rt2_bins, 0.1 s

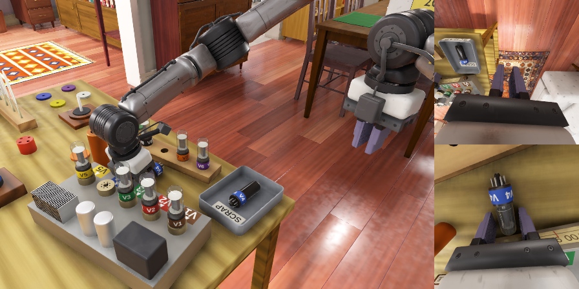R 545 -450 18, -24 -2 -97, -9 100 0, 44. L 342 -42 222, 0 0 -100, 16 99 0, 14. Base. Camera 850 70 519, -61 -55 -57, -68 73 2

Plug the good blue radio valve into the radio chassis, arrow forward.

0 128 128 128 128 128 128 201 128 128 128 128 128 128 218 128 128 128
